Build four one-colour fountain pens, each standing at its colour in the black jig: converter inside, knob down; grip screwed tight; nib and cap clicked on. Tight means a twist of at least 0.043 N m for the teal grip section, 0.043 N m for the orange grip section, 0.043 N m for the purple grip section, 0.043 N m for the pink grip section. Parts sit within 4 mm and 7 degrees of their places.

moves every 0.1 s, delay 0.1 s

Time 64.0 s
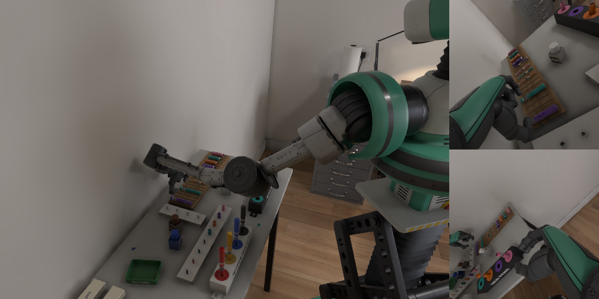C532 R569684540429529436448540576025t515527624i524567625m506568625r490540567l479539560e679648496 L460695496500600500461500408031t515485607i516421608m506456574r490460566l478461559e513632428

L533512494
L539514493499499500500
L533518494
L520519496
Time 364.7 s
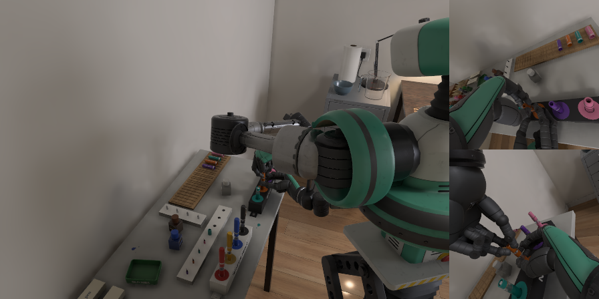C532 R534691498405521522523500597007t516536624i524558625m507558625r489543556l478542551e654663449 L533681500500600500600500507002t514461624i523445625m505444625r490458556l478458550e502610444

Rt504526489m498485493
hold
L500501500
L500501500500503500500
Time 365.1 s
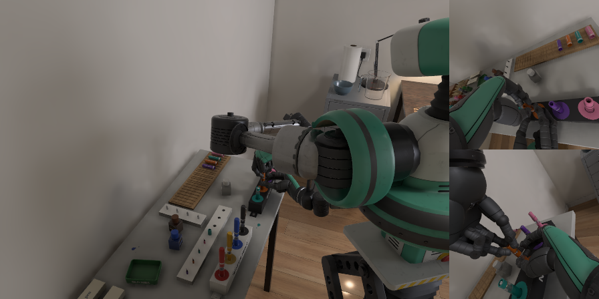C532 R534691498405521522523500597007t516536624i524558625m507558625r489543556l478542551e654663449 L533681500500600500600500507002t514461624i523445625m505444625r490458556l478458550e502610444

L500501499500515500500
L500500499500529500500
L499500499500543499500e480485477
L498500498500553499500
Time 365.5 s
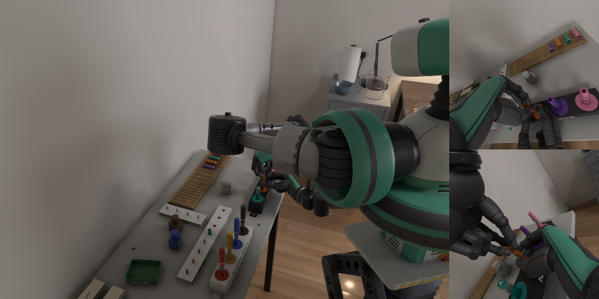C532 R534691498405521522523500597007t517535624i524558625m507558625r489543556l478542551e654663449 L533681500500600500599500486002t514461624i523445625m505444625r490458556l478458550e499609441

L498500498501557499500
L499500499501559499500e475487453
L499500500501559499500
L499500500501558499500
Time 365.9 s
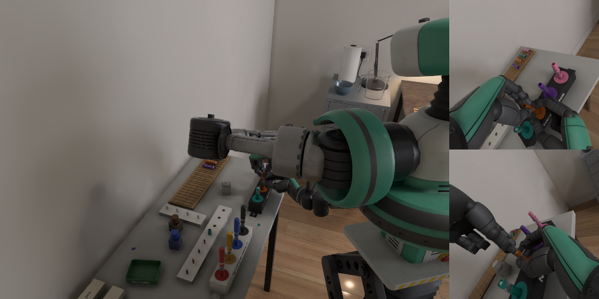C532 R534691498405521522523500597007t517536624i524558625m507558625r489543556l478542551e654663449 L533681500500600499560499420002t515461624i523445625m505444625r490458556l478458550e489602426

L498500500501552499500e491489469
L498500500501545499500
L499500501501540499500e498486493
L499500501500535499500
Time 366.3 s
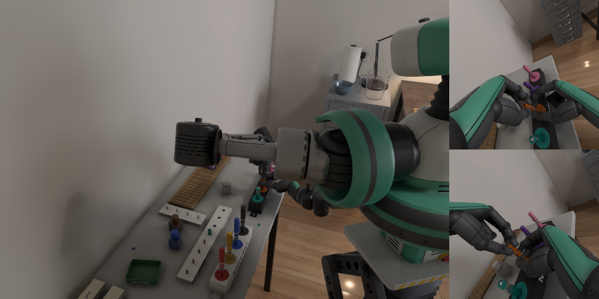C532 R534691499405521522523500597007t517536624i524558625m507558625r489543556l478542551e654663449 L532681500499600499490499400002t515461624i523445625m505444625r490458556l478458550e484598413

L498500502500530499500
L498500502500528499500
L498500502500528499500e501509504
L499500502500531499500e501521503
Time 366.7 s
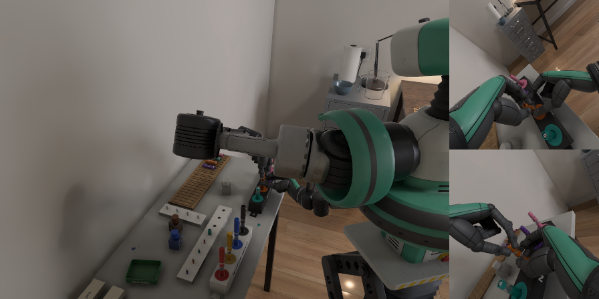C532 R534691499405521523523500597007t517536624i524558625m507558625r489543556l478542551e654663449 L532681500499600499447499415002t515461624i523445625m505444625r490458556l478458550e484594414

L499500502500535499500
L499499502500538499500e506521517
L500499503501545499500
L501500503500553499500
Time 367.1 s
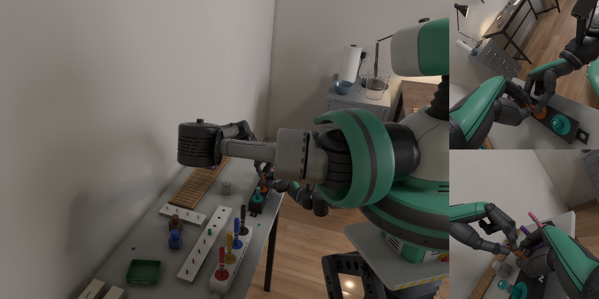C532 R534691499405521523523500597007t517536624i524559625m507558625r489543556l478542551e653663449 L532681500499600499414499450002t515461624i523445625m505445625r490458556l478458550e485602418

Rt502526489m499485492 L502499503500558499500e522509548
L502499502500559499500t499486495i498510496r500499500
L502499502500559499500e531504549
L503500502499559499500
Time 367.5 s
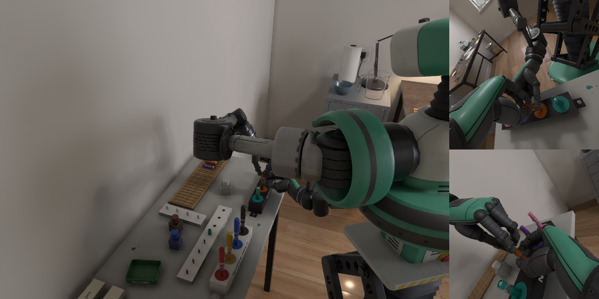C532 R534692499405521523523500597007t517536624i524559625m508558625r489543556l478542551e654663449 L532681501499600501403499525002t515461624i524444626m505446624r490458556l478458550e493606434

L503500502499559500500e537497544
L503500501500559500500
L502499501500552500500
L502500500499542500500e518495516
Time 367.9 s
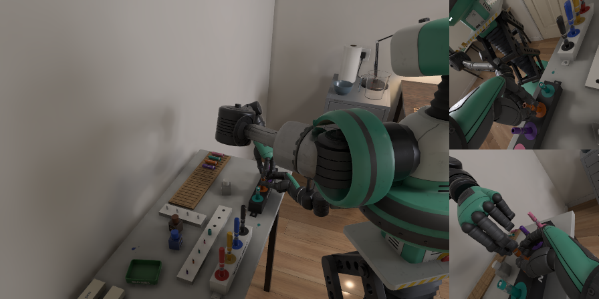C532 R534692499405521523523500597007t517536624i524558625m509558625r489543556l478542551e654663449 L533681501500600501454500589001t514461624i524444625m505445624r490457556l478458550e507606449

L502500500499526501500
Ri498489496m496484491
L501500500500502500500
R499499499500499500500
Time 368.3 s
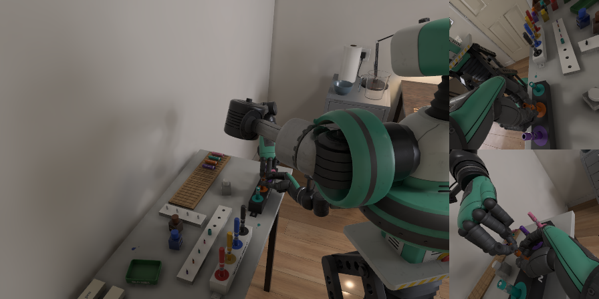C532 R534692499405521523523500597007t517536624i524558625m508558625r489543556l478542551e654663449 L533681501500600500493500600001t514461624i524444625m505445624r490457556l478458550e512605454

Rm500486493
hold
Lt501488496i498508497m500505498
Lt500495499i499504499m500502499
L500500500500499500500t500501500i500499500m500499500
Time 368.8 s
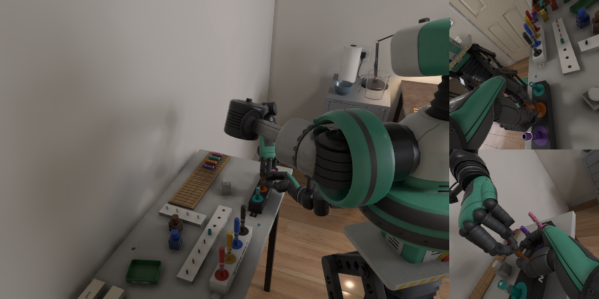C532 R534691499405521522522500597007t516536624i524559625m504558625r489543556l478542551e654663449 L533681501500600500493500600002t514461624i524444625m505445625r490457556l478458550e512605454

Lt500501500i500499500
L500500499500498500500t500502500i500498500m500499500
L500500499500488500500t500502500i500498500m500498500
L500500500500474500500t500504500i500496500m500495500
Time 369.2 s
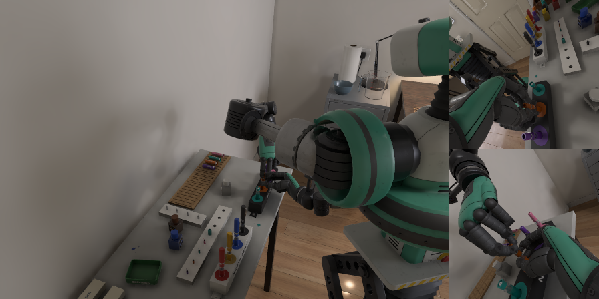C532 R534691499405521522522500597007t516536624i524558625m504558625r489543556l478542551e654663449 L533681501500600500490500600006t514463624i524441626m505443625r490457556l478458550e512605453

L498500500500459501500t501506500i499494499m500493500r500500503l500501501e485503486
L498499500500449501500t501506500i499494499r500501504l501502505
L498499500500443500500i500496500m501497501r500502507l501503505
L499499499500441500500i500499500l501501506e467499462
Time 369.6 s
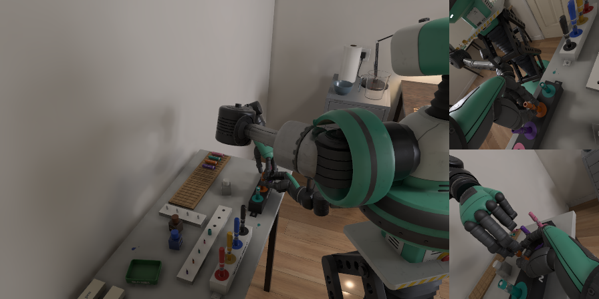C532 R534691499405521522522500597007t516536624i524558625m504558625r489543556l478542551e654663449 L533681501499600500435499576019t515469624i523435625m505437625r490458559l478460553e506606448

L499499498500441500500i500501500r500500503
L499499498500441500500r500500502l500500503e469493453
L499499498500441500500r500500502
L499499498501441500500
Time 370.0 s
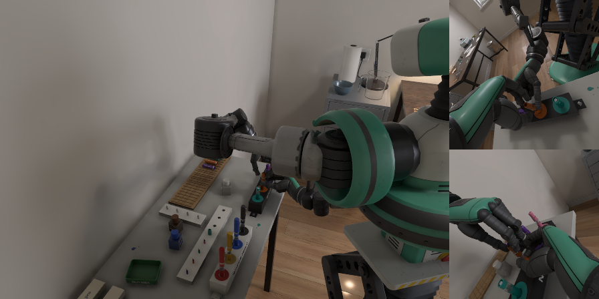C532 R534691498405521522522500598007t516536624i524558625m504558625r489543556l478542551e654663449 L532681501499600499400499502020t515470624i523435625m506436626r490459564l479461558e492605432

L500499498501448500500r500501501l500500501e484488461
Ri497488495 L501499498501456500500r500501501
L501499499501462500500e494484482
L501499499501465500500
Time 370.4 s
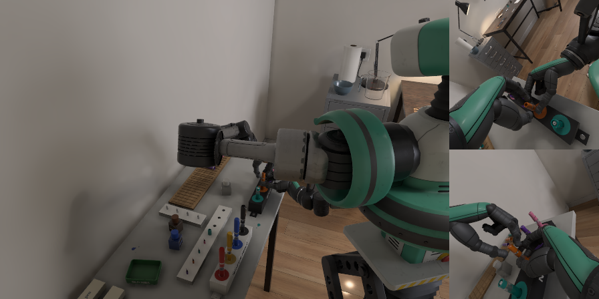C532 R534691498405521522522500597007t516536624i523558625m504558625r489543556l478542551e654663449 L532681500499600499423499437020t515471624i523436625m506436626r490460566l478461559e485601417

L501499499500468500500e498486493
L502500498500470499500
L501500499500471500500
Rt502525489 L501500499499468500500
